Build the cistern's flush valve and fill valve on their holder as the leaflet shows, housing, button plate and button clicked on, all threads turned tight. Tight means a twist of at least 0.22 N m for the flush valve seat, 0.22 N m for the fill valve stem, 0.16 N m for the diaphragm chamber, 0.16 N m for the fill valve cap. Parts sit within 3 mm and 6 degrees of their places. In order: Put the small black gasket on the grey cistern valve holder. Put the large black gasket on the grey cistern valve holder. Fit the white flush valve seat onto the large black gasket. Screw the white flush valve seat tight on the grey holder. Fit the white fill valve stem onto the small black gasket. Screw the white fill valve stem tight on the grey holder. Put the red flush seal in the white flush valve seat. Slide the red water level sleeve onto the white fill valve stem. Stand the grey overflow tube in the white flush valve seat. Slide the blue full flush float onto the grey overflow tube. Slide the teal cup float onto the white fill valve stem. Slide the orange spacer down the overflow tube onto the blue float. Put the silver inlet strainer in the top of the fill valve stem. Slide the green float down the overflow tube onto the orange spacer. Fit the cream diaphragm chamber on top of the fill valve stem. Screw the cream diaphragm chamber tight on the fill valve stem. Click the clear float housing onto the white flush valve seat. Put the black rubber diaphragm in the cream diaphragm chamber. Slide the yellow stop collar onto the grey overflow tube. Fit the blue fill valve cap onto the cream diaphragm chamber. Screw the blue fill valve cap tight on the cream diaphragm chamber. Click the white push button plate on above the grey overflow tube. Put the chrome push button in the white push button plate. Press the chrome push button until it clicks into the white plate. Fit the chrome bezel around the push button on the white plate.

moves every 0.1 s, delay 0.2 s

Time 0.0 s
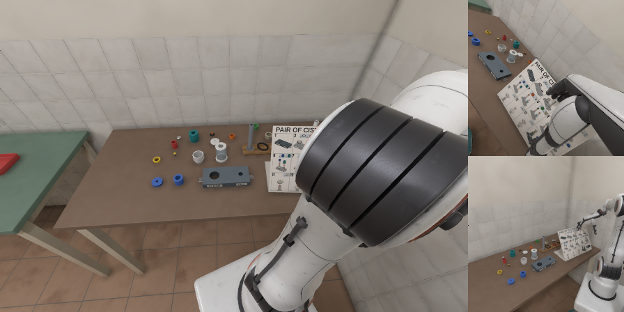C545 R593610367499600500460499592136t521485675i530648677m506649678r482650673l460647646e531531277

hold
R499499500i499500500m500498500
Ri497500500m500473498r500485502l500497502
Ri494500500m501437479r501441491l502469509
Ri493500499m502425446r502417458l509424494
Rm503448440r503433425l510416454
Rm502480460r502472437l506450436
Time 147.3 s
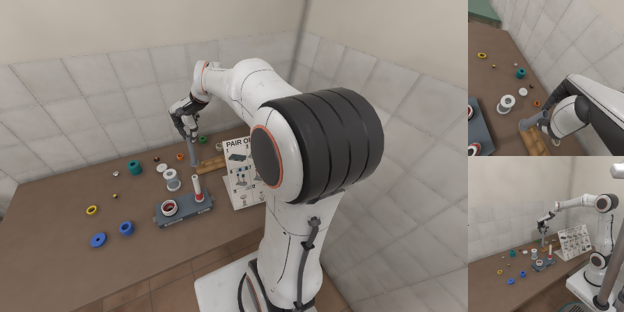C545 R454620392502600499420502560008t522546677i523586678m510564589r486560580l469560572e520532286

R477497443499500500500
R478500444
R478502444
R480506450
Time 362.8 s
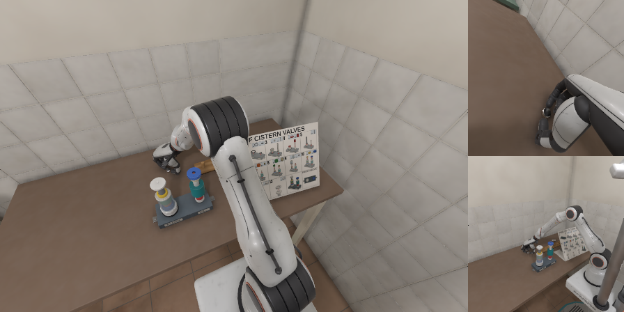C545 R419683404499600499411500546017t524539655i524594656m509562605r486557594l470556585e494556325

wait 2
Rt500505500i500496501
R501499500
Ri501495500
Rt500502500i501494500
Rt500502500
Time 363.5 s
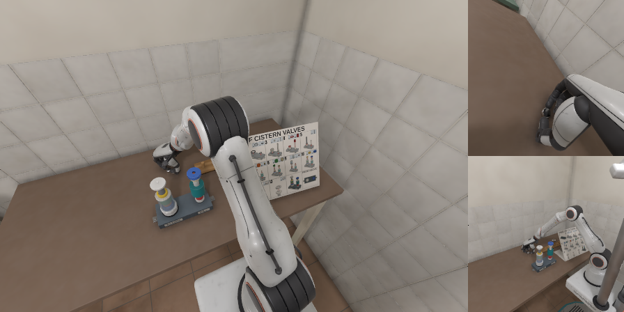C545 R419683404499600499411500546011t524543655i524591657m509561605r486557594l470556585e494556325

Rt500502500i500495500
Rt500499499i500499499
Rt500501498i500497498m500500498r500500497l501500498
Rt501504497i501495497m500500495r500500496l501500496
Rt501505498r500500496
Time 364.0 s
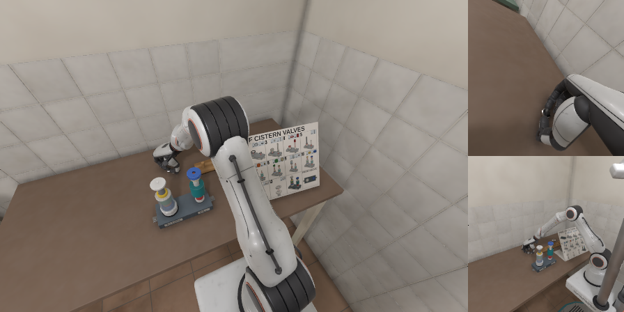C545 R419683404499600499411500546008t524544655i525586657m509561605r486557594l470556585e494556325

Rt501506498i501495498m500500495r500500496l501501496
Rm500500496r500500496l501501496
Rt500505499m500500496r500501496
Rm500500496r500501496l500501497
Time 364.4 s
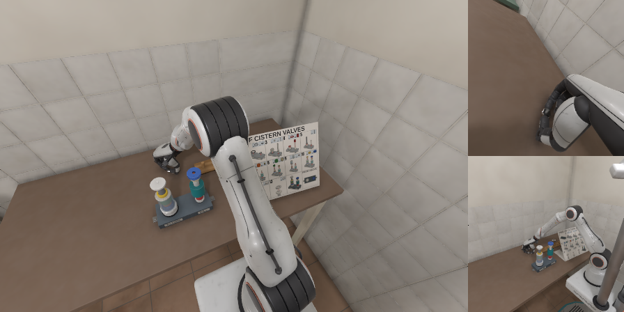C545 R419684404499600499411500546007t525545654i525585656m509562599r486557589l470556580e494556325

Rm500500496r500501496l500501497
Rm500500496r500501496l500501497
Rm500501496r499501497l500501497
R501493499
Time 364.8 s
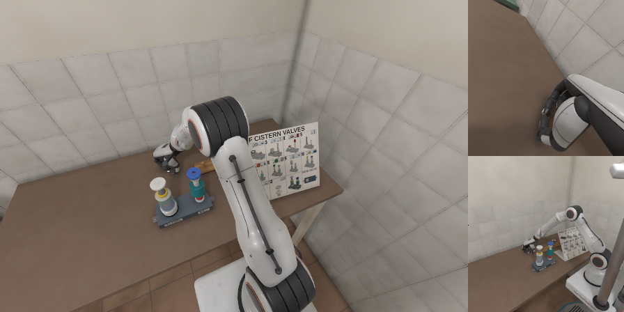C545 R419683404499600499411500546007t524545654i525585656m509562594r486558584l470558576e494556325

R501477499m500502498r499502498l500501498
R502461495
R505448487500501500500
R508442478500503500500
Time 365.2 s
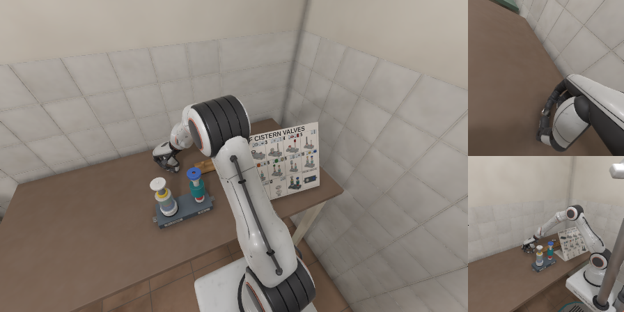C545 R419680403499600499411499546008t524545654i525585656m509563590r486559580l469559573e495554323

R510442469500503500500
R512447462499503499500
R513452457499503499500
R514455454499503499500
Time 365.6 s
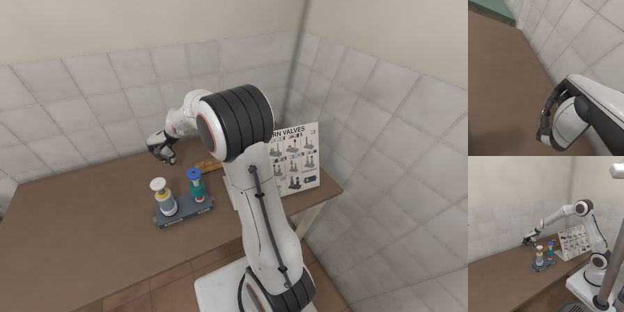C545 R421656395498600501413498549008t524545654i525585656m509564589r485560580l469559572e503542308

R515457450499503499500
R516460448498503498500
R516463445498504498500
R516469446498504499500
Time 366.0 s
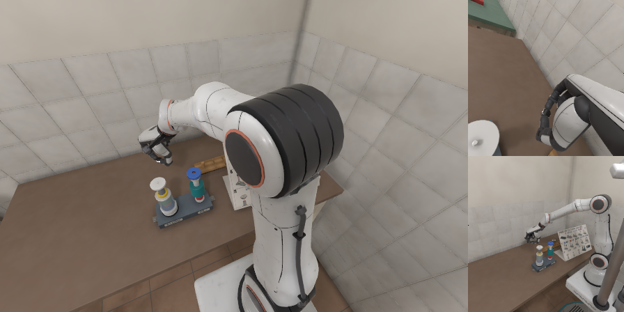C545 R427637376498600501415497553008t524545654i525585656m509564589r485560580l469559572e516533286

R516476449498503499500
R514487458498503498500
R509503472
R504513486498501499500
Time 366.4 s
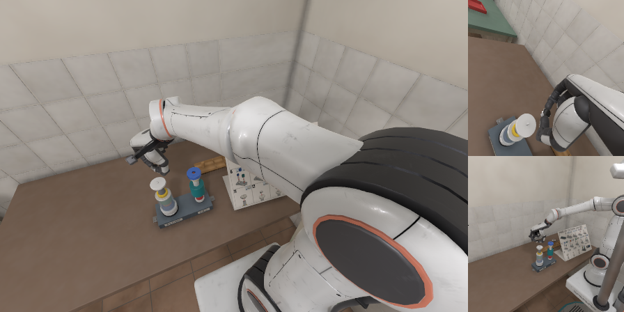C545 R434623354498600501419498558008t524545654i525585656m509564589r485560580l469559572e532532265

R501510495
hold
R501500500
hold
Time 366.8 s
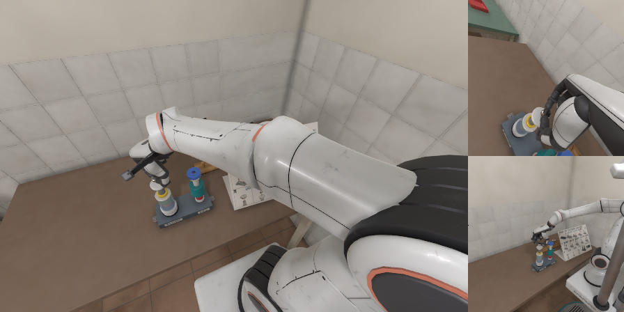C545 R436626346499600500420499561008t524545654i525585656m509564589r485560580l469559572e537533261

hold
R501502500501500499500
R501505500
R500506500501500499500
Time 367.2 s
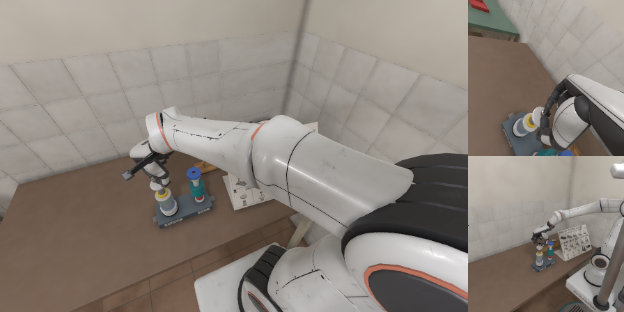C545 R436626346499600499420500560008t524545654i525585656m509564589r485560580l469559572e537533261

R501505500
R501505500
R501505500
R501505500
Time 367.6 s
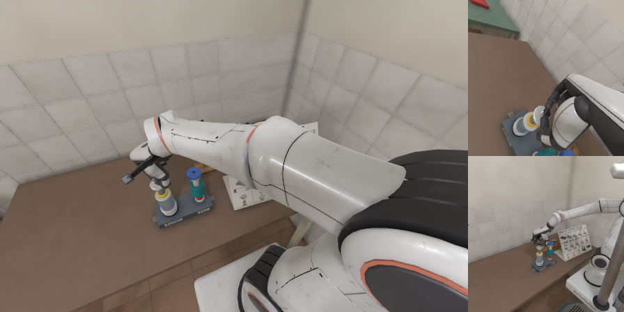C545 R436629346501600501420500560008t524545654i525585656m509564589r485560580l469559572e537532262

R501503500
hold
hold
hold
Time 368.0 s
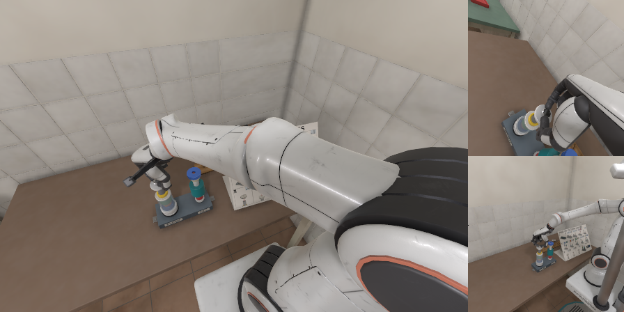C545 R437631346501600501420500560008t524545654i525585656m509564589r485560580l469559572e536532263

hold
hold
R501500501
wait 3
Rt500503499i500497499
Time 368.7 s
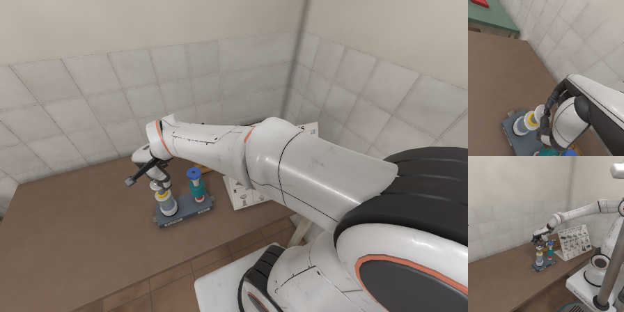C545 R437631346501600501420500560008t524545654i525585656m509564589r485560580l469559572e536532263

Rt500499500i500499500
Ri500501500
Rt500498500i500502500
Rt500498500i500503500
Rt500497500i500503500
Ri499503500m500499502r500499501l500499501
Rt500499500i499503500m500499508r500500505l501498505
Rm500499508r500499505l500498504
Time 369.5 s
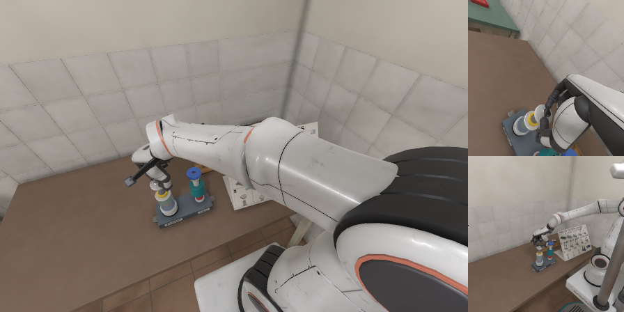C545 R437631346501600501420500560014t524541654i525589656m509564589r485560580l469559572e536532263

Rm500500509r500498510l501498507
R501497500m500499508r500498507
R501494500m500499506r500499506l501500504
R501491500m500500503r500500503l501500502
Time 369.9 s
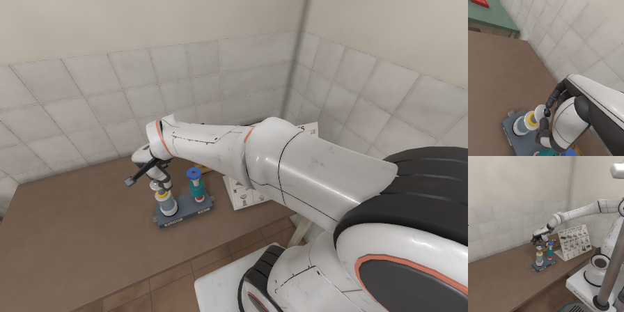C545 R437631346501600501420500560015t524541654i524592656m509562600r486557589l469556579e536532263

R501489500m500500502l500500502
R501489500499500500500t500505500i500495500r500500502l501499503
R502491501499500501500r500500501
R502493501499500501500i500495500
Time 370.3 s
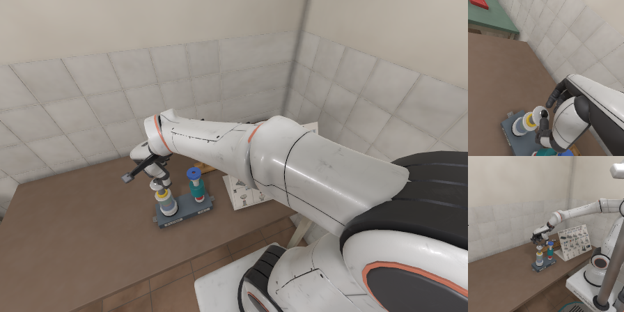C545 R437627346501600501420500560014t524541654i524592656m509562605r486557593l469556583e537532262

R501496500t500502500i500495500
Ri500495500
Rt500502500i500495500
R501501500t500503500i500495500
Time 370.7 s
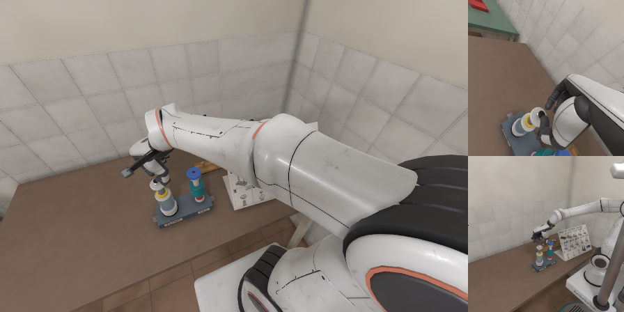C545 R437624346500600500420500560006t524546654i525585657m509561605r486557594l470555584e537533261

R501503500t500504500i500495500
R501505500t500504501i500495500
R501506500t500504501i501495500
R501506500t500504500i501495500
